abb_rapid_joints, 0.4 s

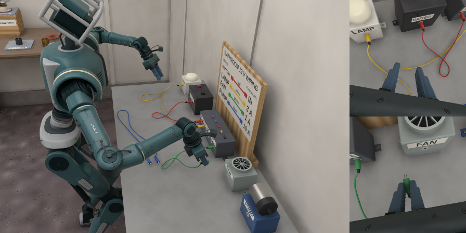R joints 34 63 -32 100 -119 74 19, 518 -393 92, 43 4 -90, 8 -100 -1, 11. L joints 53 76 -55 123 -106 61 16, 454 270 152, 46 -29 -84, -50 -86 2, 32. Torso joints 382. Base. Camera 167 -1312 957, 19 81 -56, 98 -21 3
T_ROB_R: MoveAbsJ [33.8,63.0,-31.5,99.6,-118.7,74.2,18.9], vmax, fine, tool0;
T_ROB_R: g_MoveTo 11.5;
T_ROB_L: MoveAbsJ [53.1,76.0,-55.4,123.2,-105.5,61.2,16.2], vmax, fine, tool0;
T_ROB_L: g_MoveTo 32.5;
Set_torso [382.4];
Set_base [0.0,0.0,0.0];

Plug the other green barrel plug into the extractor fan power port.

T_ROB_R: MoveAbsJ [37.9,57.6,-33.0,83.2,-120.7,70.6,11.3], vmax, fine, tool0;
T_ROB_R: g_MoveTo 0.5;
